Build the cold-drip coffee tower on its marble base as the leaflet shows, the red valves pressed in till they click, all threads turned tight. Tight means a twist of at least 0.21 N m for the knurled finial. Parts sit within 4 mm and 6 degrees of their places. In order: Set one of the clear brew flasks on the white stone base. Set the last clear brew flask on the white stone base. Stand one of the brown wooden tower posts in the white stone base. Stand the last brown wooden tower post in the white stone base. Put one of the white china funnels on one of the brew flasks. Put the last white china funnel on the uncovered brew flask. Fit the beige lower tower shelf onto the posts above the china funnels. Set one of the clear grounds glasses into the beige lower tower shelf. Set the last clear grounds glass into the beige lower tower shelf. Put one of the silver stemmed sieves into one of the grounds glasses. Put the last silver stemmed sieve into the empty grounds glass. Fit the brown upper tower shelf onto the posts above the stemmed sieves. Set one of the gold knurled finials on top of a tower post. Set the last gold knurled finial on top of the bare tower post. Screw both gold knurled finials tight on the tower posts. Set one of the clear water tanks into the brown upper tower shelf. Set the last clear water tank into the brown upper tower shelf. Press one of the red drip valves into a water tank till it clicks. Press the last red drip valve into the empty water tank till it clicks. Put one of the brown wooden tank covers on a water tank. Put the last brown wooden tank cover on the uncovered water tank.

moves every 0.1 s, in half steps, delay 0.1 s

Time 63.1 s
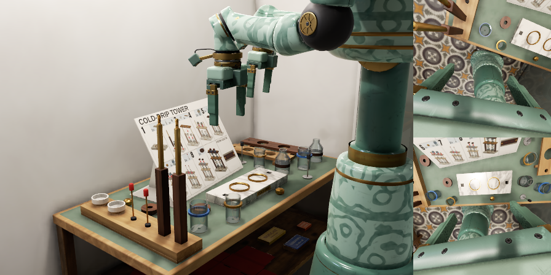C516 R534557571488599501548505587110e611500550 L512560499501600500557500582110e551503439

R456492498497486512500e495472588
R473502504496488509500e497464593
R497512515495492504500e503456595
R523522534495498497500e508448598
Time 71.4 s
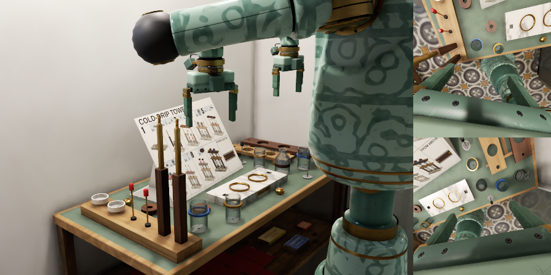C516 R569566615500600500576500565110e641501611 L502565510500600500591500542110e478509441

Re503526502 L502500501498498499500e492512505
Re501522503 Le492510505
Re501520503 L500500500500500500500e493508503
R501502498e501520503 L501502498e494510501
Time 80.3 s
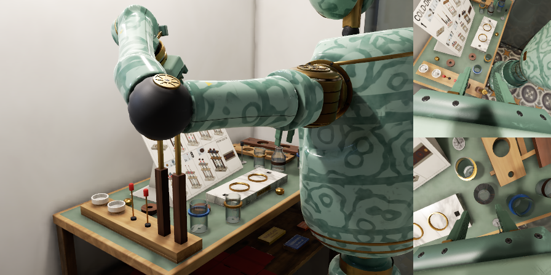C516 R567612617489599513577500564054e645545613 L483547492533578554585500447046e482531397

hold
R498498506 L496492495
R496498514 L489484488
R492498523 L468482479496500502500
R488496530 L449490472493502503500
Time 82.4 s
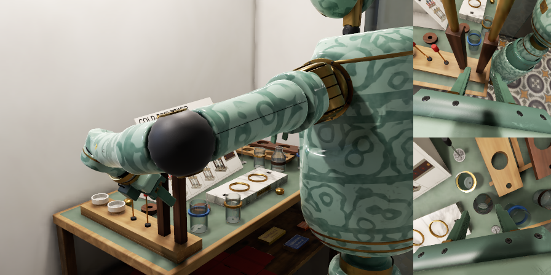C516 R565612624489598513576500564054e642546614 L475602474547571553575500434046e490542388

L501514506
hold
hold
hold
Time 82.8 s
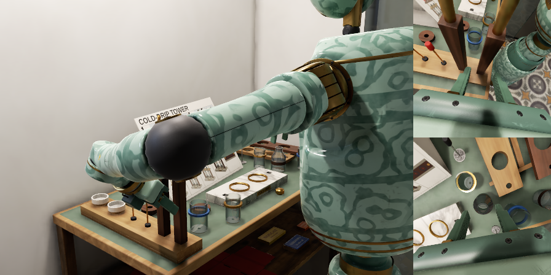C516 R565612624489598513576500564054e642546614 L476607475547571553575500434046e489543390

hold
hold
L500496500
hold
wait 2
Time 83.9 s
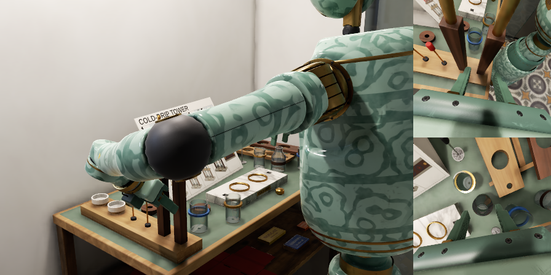C516 R565615624489598513576500564054e642547614 L476606476547571553575500434046e489543390

R500522500
R500512500
R501508498
hold
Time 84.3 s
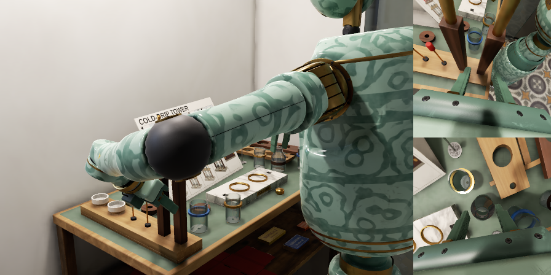C516 R565621624489598513577500564054e641549614 L476606476547571553575500434046e489543390

hold
hold
R500500500500500500460
R500500500500500500460
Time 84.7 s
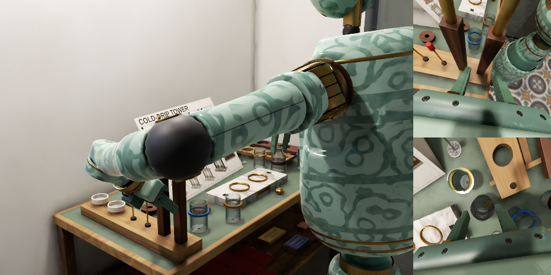C516 R565621624489598513576500564054e641549614 L476606476547571553575500434046e489543390

R500500500500500500460
R501498498500500500472
hold
hold
R502500501
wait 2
R500490500
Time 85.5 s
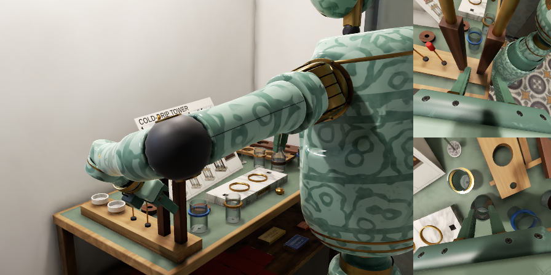C516 R565621624489598513576500564027e641549614 L476606476547571553575500434046e489543390

R499478497
R493464486500498500500
R486456474498494499500
R471454460498488499500
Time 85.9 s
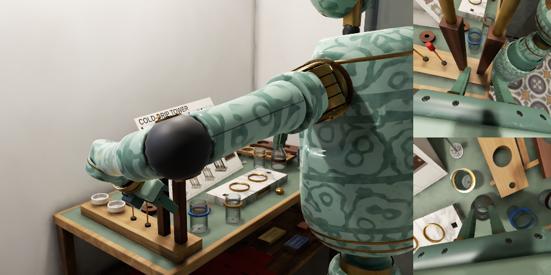C516 R564617623489598513576500565027e642548614 L476606476547571553575500434046e489543390

R458456447498484499500
R449460436498480499500
R445462431498478496500
R443466427498478496500
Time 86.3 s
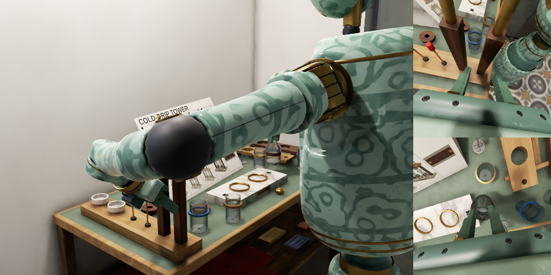C516 R555607611488599510567500574027e631550616 L476606476547571553575500434046e489543390

R441474421498478499500
R440484416500478500500
R441490414499478502500
R444498411499480502500
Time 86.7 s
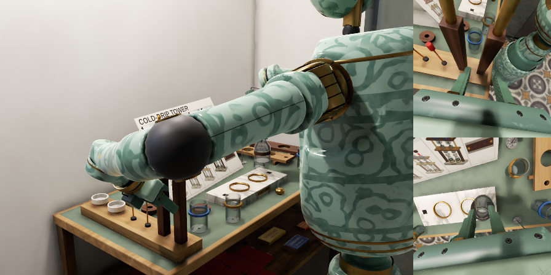C516 R544603596488599508556499583027e618552617 L476606476547571553575500434046e489543390

R447508413501480503500
R453512419501482503500
R455514426501484503500
R459518435501486503500
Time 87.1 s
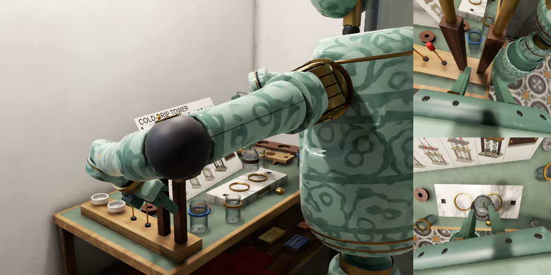C516 R533604578486599507543500590027e600556614 L476606476547571553575500434046e489543390

R463520443501486503500
R474518464
R484514480499496502500
R493508493499498502500
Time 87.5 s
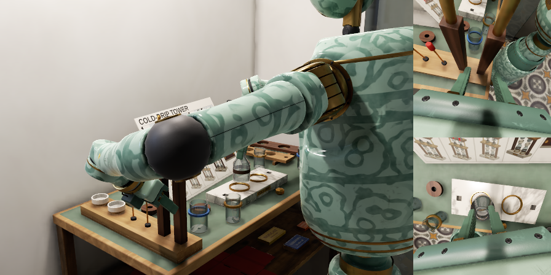C516 R525608567484599506535499594027e589560610 L476606476547571553575500434046e489543390

hold
hold
hold
hold
R500504500
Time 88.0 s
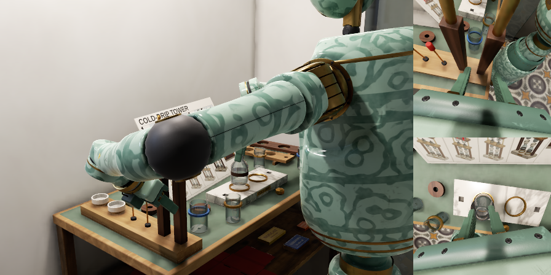C516 R524609566484598506534500594027e588561609 L476606476547571553575500434046e489543390

R500508500
R500510500
R500510500
R500512500
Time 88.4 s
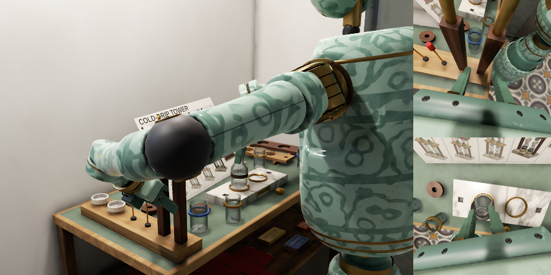C516 R524611566484599506534500594027e588562609 L476606476547571553575500434046e489543390

R501510498
R503510499
R503508499
hold
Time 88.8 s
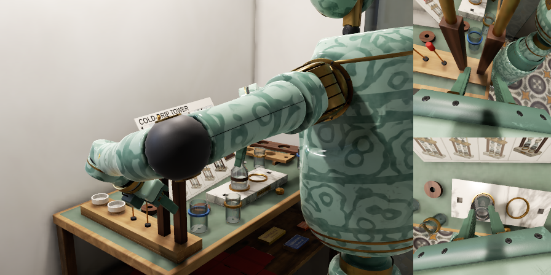C516 R524613566484599506534500594027e589564608 L476606476547571553575500434046e489543390

R500502500
hold
hold
R500502500500500500523
hold
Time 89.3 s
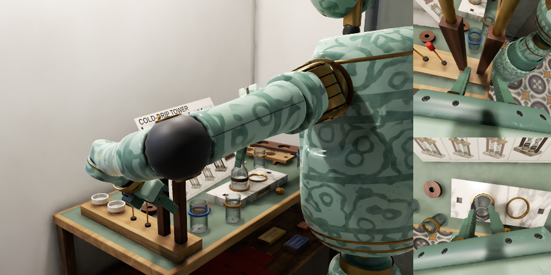C516 R524613566484599506534500594029e589564608 L476606475547571553575500434046e489543390

hold
hold
R500492500 L505500503
R500482500 L510502507500502500500
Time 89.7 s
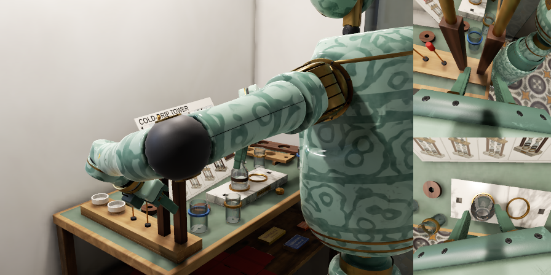C516 R524614566484599506534500594050e589564608 L476606476547571553575500434046e489543390

R502466501 L515506510
R506446502 L520510513
R514436511 L523518520
R528440523 L527530527
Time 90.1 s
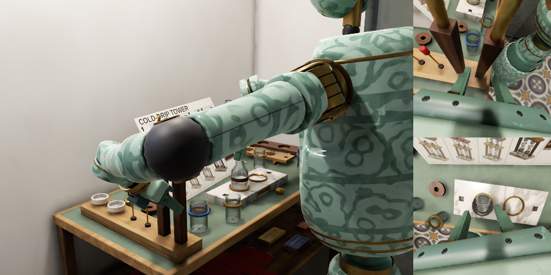C516 R524605566484598506534500594050e588560610 L479608478547571552574500433046e488544390

R545460541498500499504e550476526 L528534530
R558484554e576492526 L522528524e487508516
R567504565500500500500e596500522 L516520515
R572510573502500501500e612498515 L509510508
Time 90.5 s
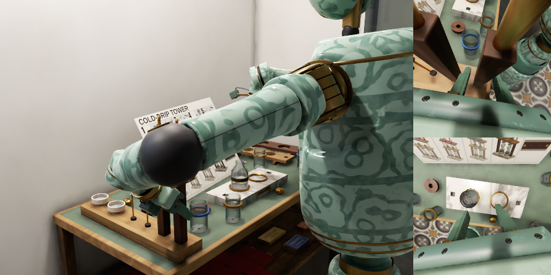C516 R534599576484599505534501594054e598554615 L484615484547571552574500433046e486547393

R577512576502500501500 L505506503500500500460
R577512576503500502500 L502502501500500500460
R577512576502500504500 L502500501500500500469
R577510576502500504500
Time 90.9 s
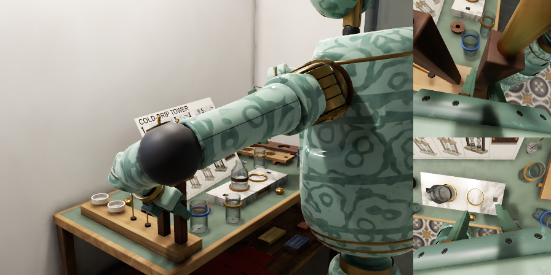C516 R550601592482598506534500594054e623552617 L485616485547571552574500433024e485547394

R575510575502500504500
R575510575504500505500
R576510578503500507500
R577510576501500506500
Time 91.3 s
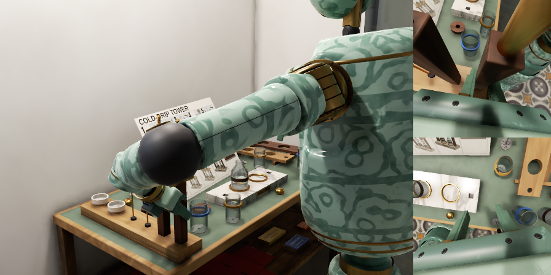C516 R565604608478597508534500594054e647543612 L485616485547571552574500433024e485547394

R577510576502500504500
R575510575504500505500
R574510577503500507500
R577510576503500507500
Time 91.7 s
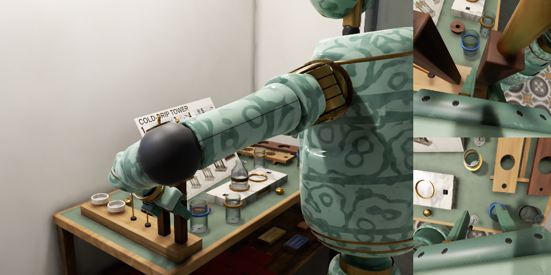C516 R583606626473596509534500594054e663528603 L485616485547571552574500433024e485547394

R577510576504500505500e530478472
R574512577504500505500
R568512571501500506500
R562514562502500504500
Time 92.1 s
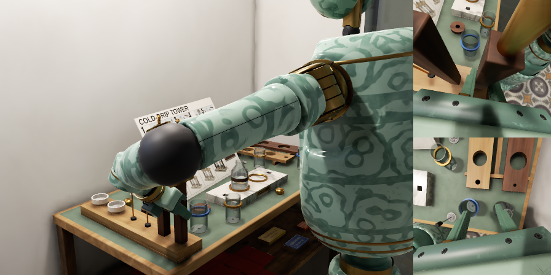C516 R597609640470595511534500594054e668525599 L485616485547571552574500433024e485547394

R545512548
R530512531502500501500
R515510517
R506504506
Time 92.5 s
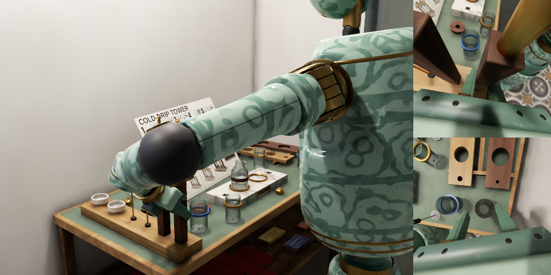C516 R606612649468594511534500594054e668525598 L485616485547571552574500433024e485547394

hold
hold
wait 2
L501502498
hold
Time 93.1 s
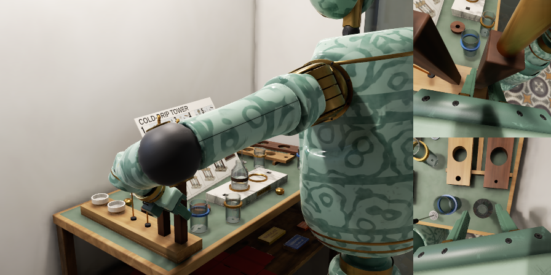C516 R606612650468594512534500594054e668525598 L485616485547571552574500433024e485547394

hold
R498506499
R497516498
R497528498
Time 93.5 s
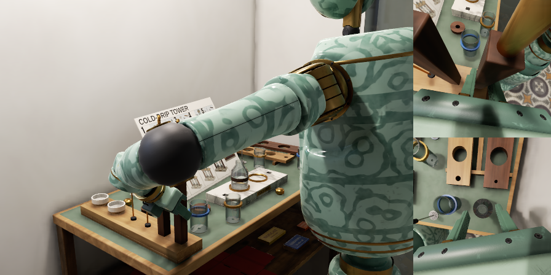C516 R606612650468594512534500594054e668526598 L485616484547571552574500433024e486547394

R497536498
R498532499501500503500
R501522498
R501512498
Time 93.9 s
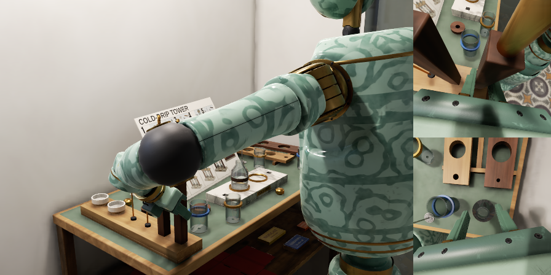C516 R605620649467594512534500594054e666528600 L485616485547571552574500433024e486547394

R500508500
hold
hold
R501498498500500500460
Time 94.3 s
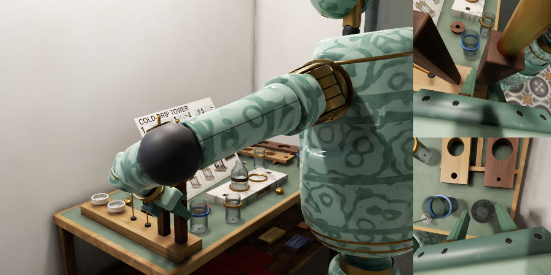C516 R605621649467594512534500594054e666529601 L485616484547571552574500433024e486547394

R501498498500500500460
R500500500500500500464
hold
hold
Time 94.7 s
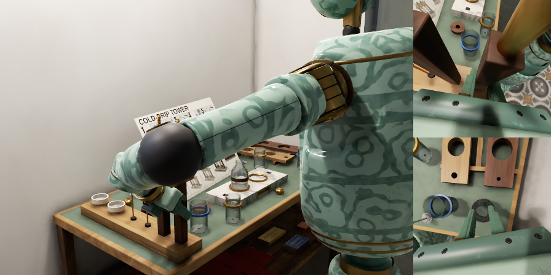C516 R605621649467594512534500594026e666528601 L485616484547571553574500433024e486547394

hold
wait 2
R498492499
R498478499
R492456497
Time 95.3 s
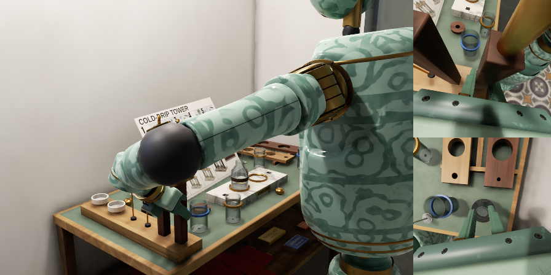C516 R605620649467594512534500594026e666528601 L485616485547571552574500433024e486547394

R484436492
R475418486499500497500
R465408480e510488488
R455410471498500496500
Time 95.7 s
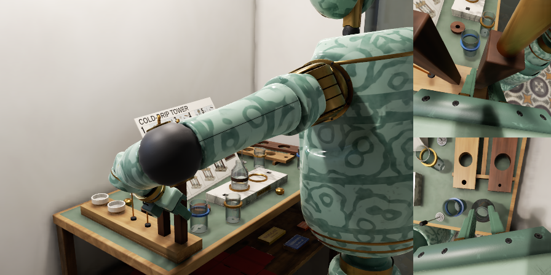C516 R601606647469594512534500594026e668524598 L485616484547571552574500433024e486547394

R445420460497500493500
R435452446495500490500
R427484433494500487500
R422506425495498490500
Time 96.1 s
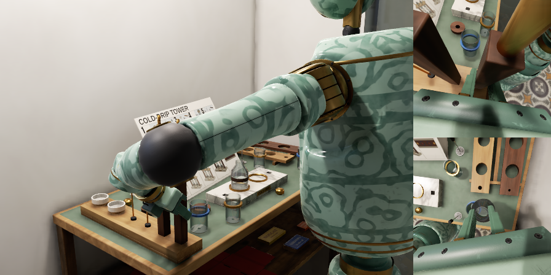C516 R589592638474596510535500594026e667524599 L485616484547571553574500433024e486547394

R423512421497500493500
R424514419
R425514418499500502500
R428514417499498504500
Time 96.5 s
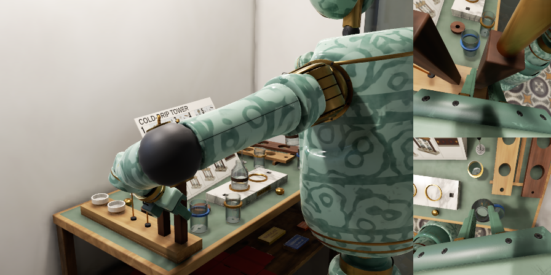C516 R573595621479597509535499594026e658533607 L485616484547571552574500433024e485547394

R430512416500498507500
R429512415502500508500
R429514415503500509500e424556522
R428518417503500509500
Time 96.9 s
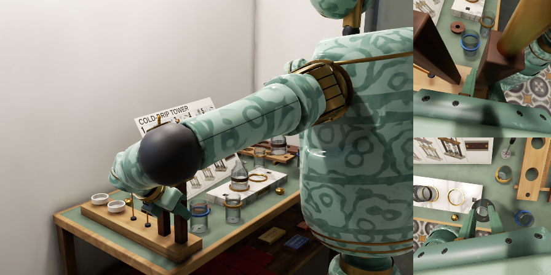C516 R556598601474596510534500594026e641548614 L485616484547571552574500433024e485547394

R430524421501500510500
R438534434500500507500
R451540451501500506500
R467534469
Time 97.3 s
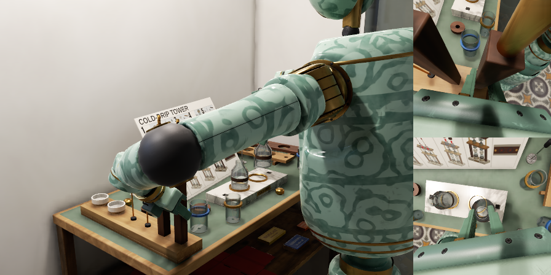C516 R544604589469594511534500594026e627558615 L485616484548571552574500433024e485547394

R482524484
R493512496
R498504499
hold
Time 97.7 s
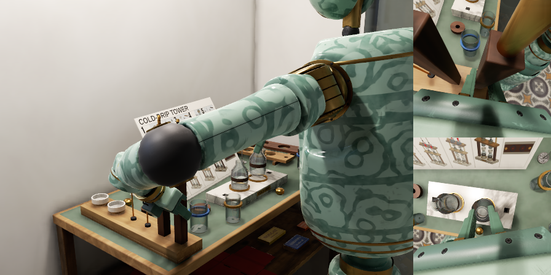C516 R540609586468594511534500594026e621563614 L485616484548571552574500433024e486547394

hold
R502504501
R502508501
R500510500
R500510500
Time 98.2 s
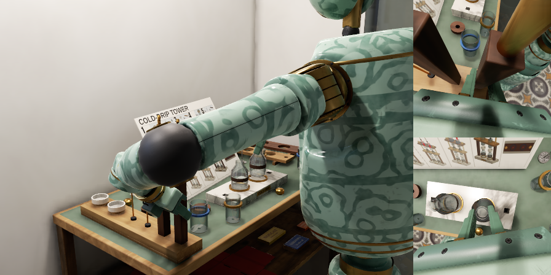C516 R540610586468594511534500594026e622564614 L485616484547571552574500433024e486547394

R500512500
R500512500
R501510498
R501508498
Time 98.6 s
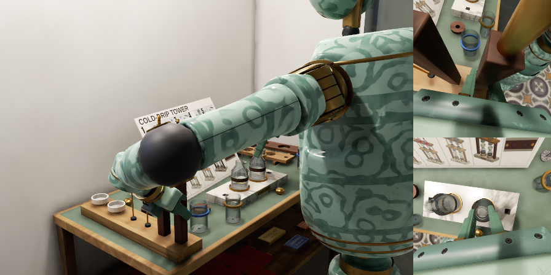C516 R540612586468594511534500594026e622565613 L485616484547571552574500433024e486547394

R500504500502500501500
hold
hold
R500502500500500500525
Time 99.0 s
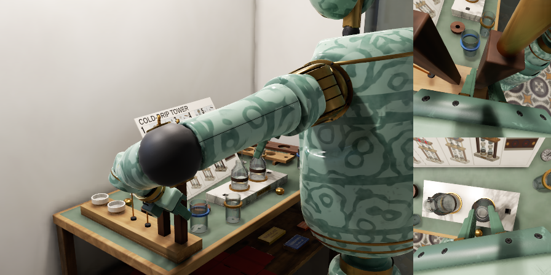C516 R540613586468594512534500594026e622565613 L485616484547571553574500433024e486547394

hold
hold
hold
R500496500 L500500500
R500488500 L502492501
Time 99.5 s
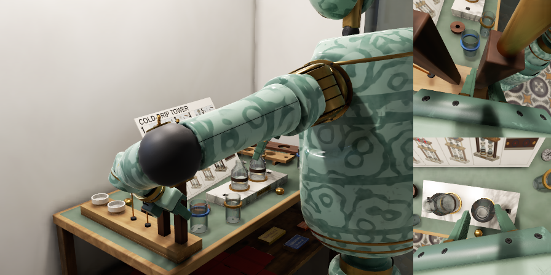C516 R540613586468594511534500594051e622566613 L485616484547571552574500433024e486547394

R500478500 L502480501
R502458501 L501464498
R505438503 L504454498
R512420515499502497500 L515444495
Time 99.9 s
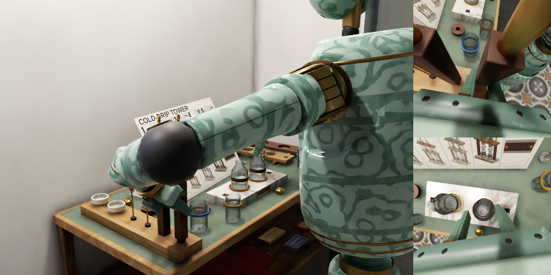C516 R540609586468594512534500594051e622563614 L485612484547571552574500433024e486546393

R521414530499506497504 L526432493
R533416545498508496500 L538418493
R543424554497508493500 L545408496
R548434565497510493500 L552404508
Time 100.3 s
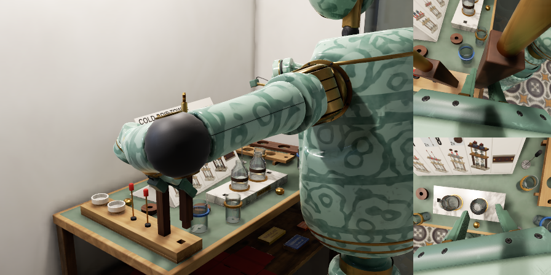C516 R544592592470595512537500593055e625553617 L490598483547571552575500433024e490541388

R551442572497512493500 L556408520
R554448575497512493500 L560416537
R555454576495512492500 L563426550
R557458578495512492500 L562440566
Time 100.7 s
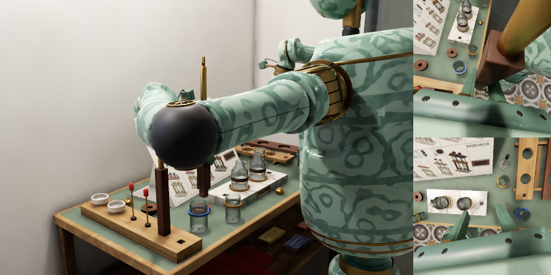C516 R555579606475596512544500590055e637543616 L501579487546572552575500433024e491538387

R559460579497512493500 L559454579500500500500e441496576
R559462579498512492500 L556470586e437494593
R555466576497512491500 L554482593
R548472569497510493500 L549492597500500500500
